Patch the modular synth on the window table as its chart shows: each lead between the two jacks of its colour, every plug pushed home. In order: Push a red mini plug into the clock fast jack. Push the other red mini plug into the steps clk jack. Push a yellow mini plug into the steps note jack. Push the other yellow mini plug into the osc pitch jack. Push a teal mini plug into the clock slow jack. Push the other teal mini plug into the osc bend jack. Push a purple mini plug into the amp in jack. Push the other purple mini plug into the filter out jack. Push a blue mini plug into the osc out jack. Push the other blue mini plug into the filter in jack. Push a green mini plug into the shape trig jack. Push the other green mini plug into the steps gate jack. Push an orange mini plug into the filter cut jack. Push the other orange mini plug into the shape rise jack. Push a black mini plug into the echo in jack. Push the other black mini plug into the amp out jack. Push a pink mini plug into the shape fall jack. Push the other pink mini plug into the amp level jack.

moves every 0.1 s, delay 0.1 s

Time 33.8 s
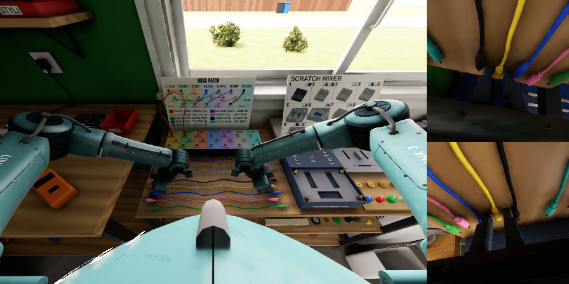C546 R558638323560580500501500600017e582547309 L439638323439579501499500400017e412552307 E500546

hold
hold
hold
hold
hold
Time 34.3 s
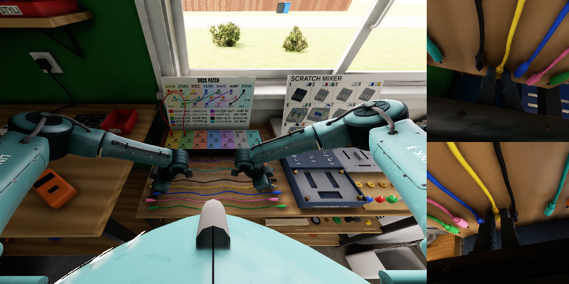C546 R558638323561580500501500600010e582547309 L439638322440580501499500400009e412552307 E500546

R500500498 L500499500
R499494498500500501500 L500493500
R498484499502502503500 L502482501502498497500
R497474500504504505500e513479497 L503473501504496495500
R497468501506507508500 L504468501507493492500
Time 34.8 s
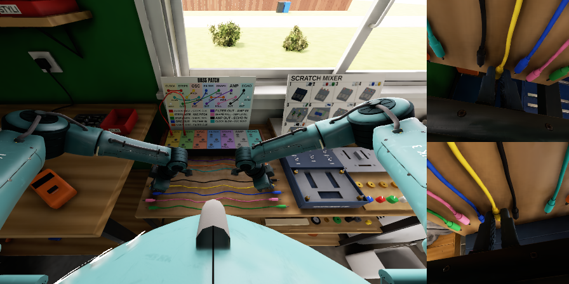C546 R557635323559581500501499600010e583545308 L440634322441581501500501400009e410550307 E500546

R496467501508509511500 L504467501509491489500
R495472502510510513500 L504473502510489487500
R495480503510510514500 L504481504510489486500
R495489505510511514500 L505489506510490486500
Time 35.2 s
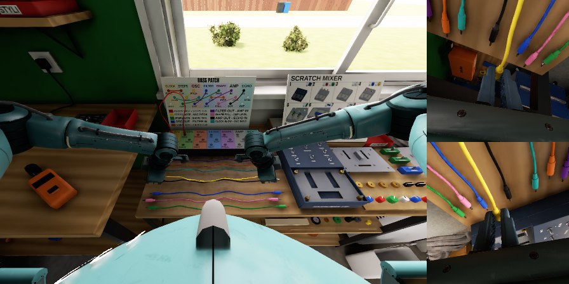C546 R556622323547588504514489598010e593536304 L441622323454588505513512402009e400543302 E500546

R495494506510511513500 L505493507511490487500
R495495507510510513500 L505495506511489487500e482496486
R496495507510510514500 L504495506510489486500
R496495506511511514500e520500484 L504495507510490486500
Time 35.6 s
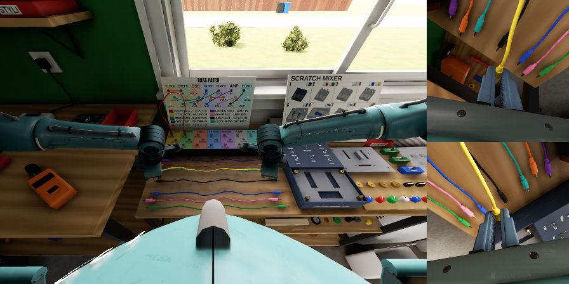C546 R554618325530595511532479593010e602535298 L443618325470595513531522407009e392541296 E500546

R496495506511511513500e518500485 L505495507511490486500
R495495506510510513500e517502485 L505495507511490487500
R495495507510510514500e517503484 L504494507511489487500
R496494507510510514500 L504494507511489486500
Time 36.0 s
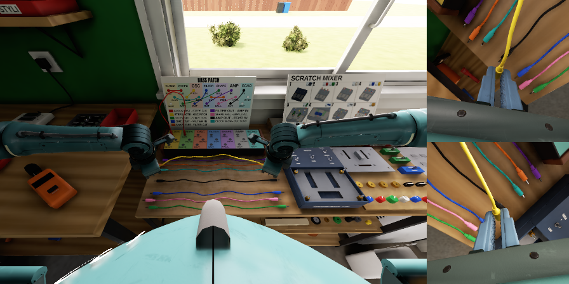C546 R552616328514596523550473583010e610535292 L445616328487596524549527417009e385541290 E500546

R496493507510510514500 L504494507511490486500
R496493507511510513500 L504493508510490486500
R496494507511511513500 L504493507510490486500
R496494506510511514500 L503493508511489487500
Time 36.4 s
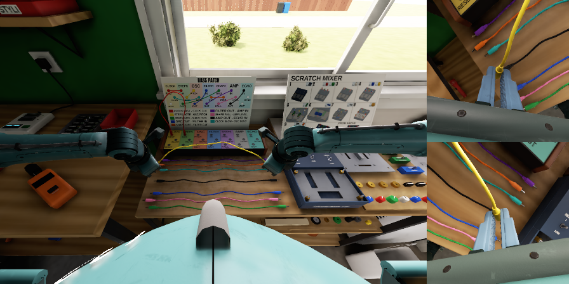C546 R550613331499593536566473570010e617537285 L447613331501593537566527430009e379543282 E500546

R496493507510510514500 L503493507511490487500
R497492507511510513500 L503493507511490486500
R496493507510510513500 L504493508511490486500
R492493508510510513500 L507494512510490487500
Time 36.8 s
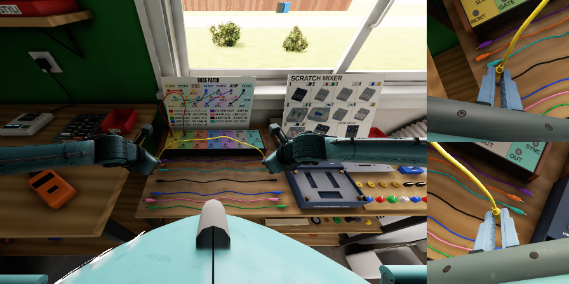C546 R549610334489586551581478555010e621541278 L448610334513585552581522445009e375545276 E500546

R487494509509509512500 L512495517510490487500
R473496510508508510500 L520498527510490488500
R461497511507507509500e477515529 L528501535510491488500
R451498513506506508500e467515538 L531504541509492489500
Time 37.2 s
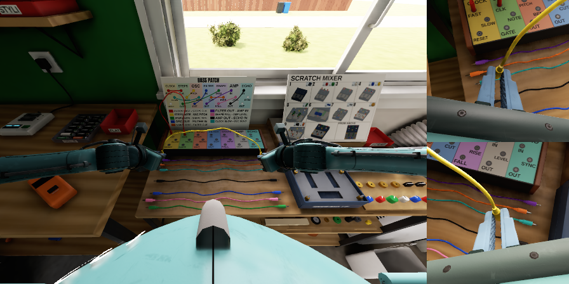C546 R543608338483576563590487541010e620545279 L454608341519573565591512460009e376549277 E500546

R448499514506505507500e460517539 L530506543508492490500
R446499513505505506500e456519537 L525508543506494493500e528516527
R446500513505505507500e454520532 L519510544504496495500e527511524
R447499513505505507500e454520526 L513511543
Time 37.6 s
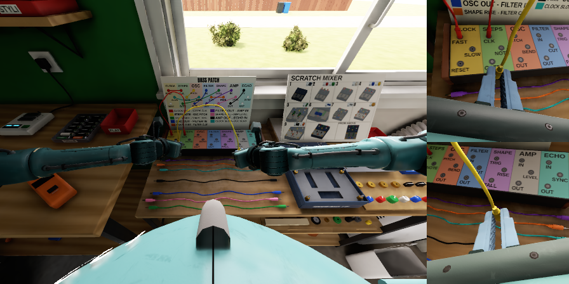C546 R522607343481568571594493533010e605552295 L466610358521563575596502471009e387558288 E500546

R451499512505504506500e455517521 L511512540501499499500
R462498509504503504500e465513514 L508509532501499499500
R476499505503502503500e476508508 L505506521
R489500502 L502503510
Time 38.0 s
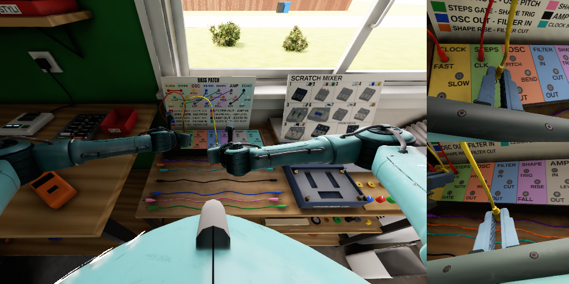C546 R502607348480562576596499526010e587559304 L471615375521561577597500474009e397561296 E500546

R496500501
L500500501
hold
hold
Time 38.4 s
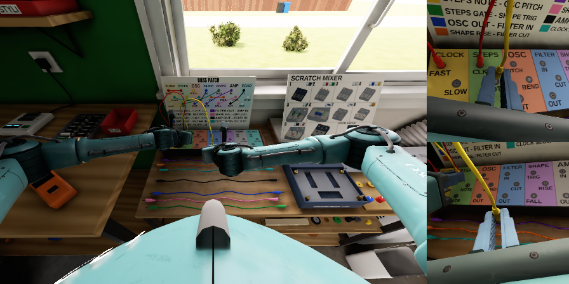C546 R499607349480560577597500525010e584560305 L472615377521560577597500474009e398561297 E500546

L501503500
L502507500
L502509499
L500508499
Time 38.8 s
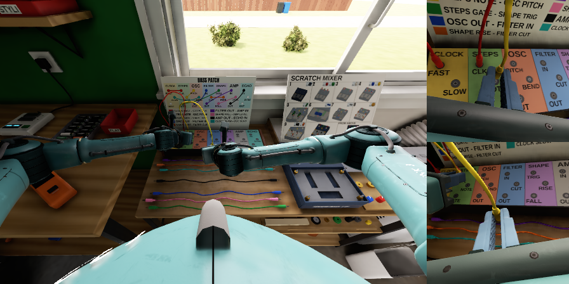C546 R499607349480560577597500526010e584560305 L472617377521560577597500474009e399562297 E500546

L499506500
L499506501
L500505500
hold
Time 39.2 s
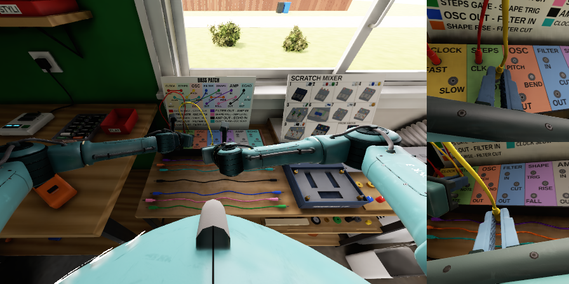C546 R499606349480560577597500526010e584560305 L473619377521560577596500474009e400563297 E500546

hold
hold
L499506500
R500500500 L499511499
L499513499
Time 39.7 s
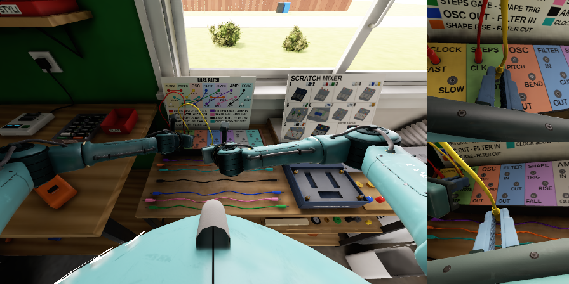C546 R499606349480560577597500526010e584560305 L473620377521560577596500474009e400564297 E500546

L498513499
L499515498
L499516498
L499513498498500501500
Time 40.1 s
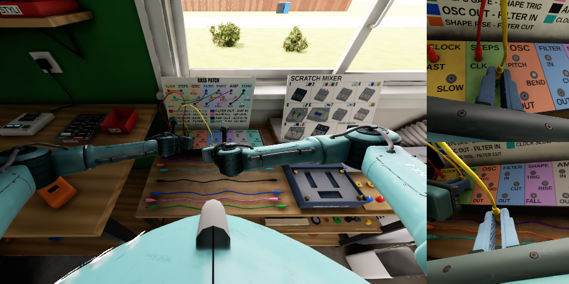C546 R499606349480560577597500526010e584560305 L472622378521559578596500474010e400566296 E500546

L499512499
L499506499
L499501500
L499499500
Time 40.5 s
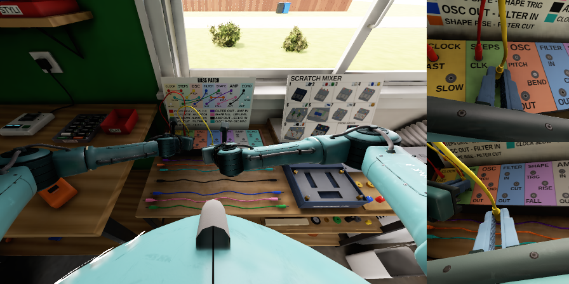C546 R499606349480560577597500526010e584560305 L472622378521559578596500474009e400566296 E500546

hold
hold
hold
hold
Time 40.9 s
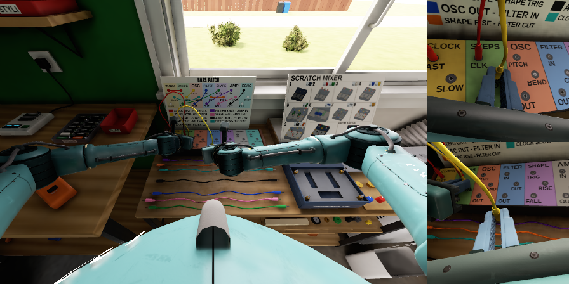C546 R499606349480560577597500526010e584560305 L472622377521560577596500474009e400565296 E500546

hold
L499499499500500500510
L499499499500500500508
hold
hold
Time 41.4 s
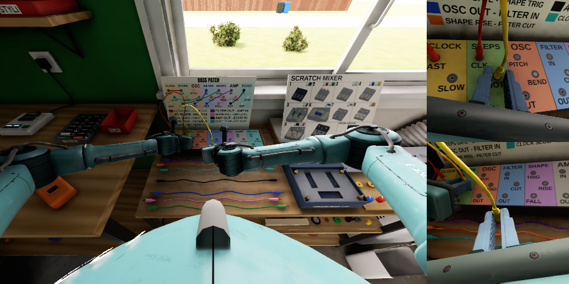C546 R499606349480560577597500526010e584560305 L472622377521560577596500473017e400565296 E500546

hold
L500499498
L499496494
L497491487e491494496
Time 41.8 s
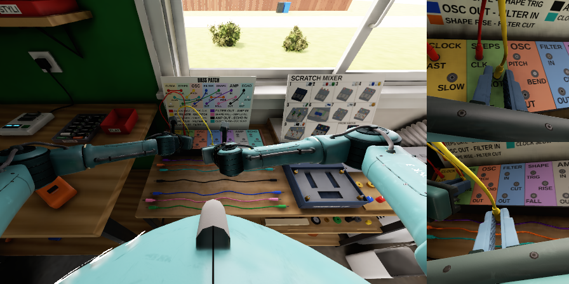C546 R499606349480560577597500526010e584560305 L472621377521560577596500473017e400565296 E500546

L495487481e486491493
L493483473e482491489
L490480467e478492484
R496500503 L484479466e475490480
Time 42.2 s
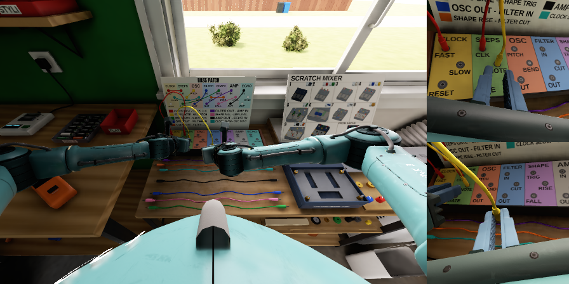C546 R499607349479560577597500526010e584560305 L470616367521560577596500473017e394562293 E500546

R490500507 L478481470e473487477
R481500516 L470485480e473485475
R473502525 L464491489e474484473
R474506533 L468495496
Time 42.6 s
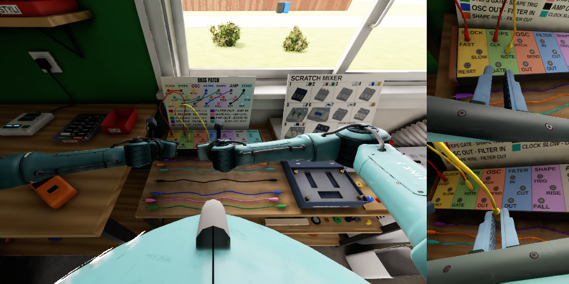C546 R493607354480560577597500525010e580560306 L459608357521560577596500473017e383557284 E500546

R479509538501500500500 L477497499
R486512541e477502504 L489499500
R488512542e478501503 L496499500
R489512542e477501502
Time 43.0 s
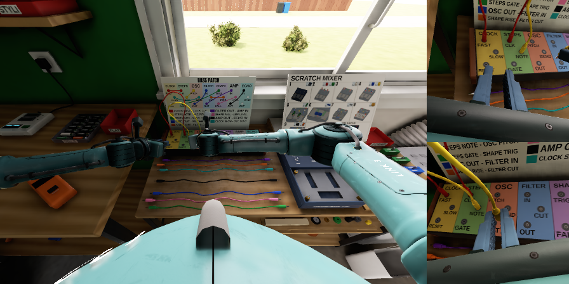C546 R485611370480560577597500525010e569561309 L451607356521560577596500473017e377553277 E500546

R490512539e475503501
R492510531e479502500
R495507521
R497503510
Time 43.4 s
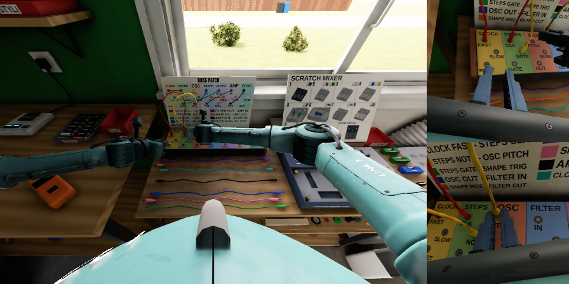C546 R481615384480560577597500525010e559562310 L451607356521560577596500473017e377553277 E500546

R499501503
R500500500
hold
hold
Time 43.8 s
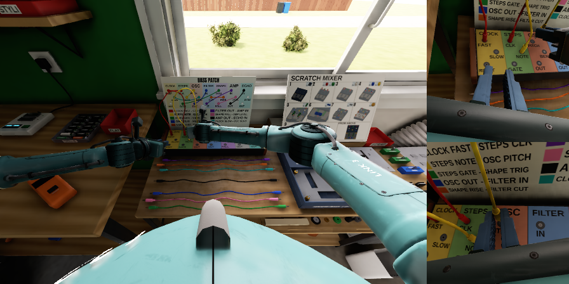C546 R481616386480560577597500525010e556562310 L451607356521560577596500473017e377553277 E500546

hold
R499504500
R498507500
R498508500
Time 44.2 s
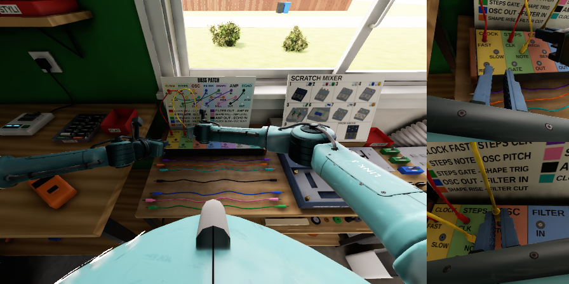C546 R481617386480560577597500525010e556563310 L451607356521560577596500473017e377553277 E500546

R500507501
R500507500
R500506500
R500504500
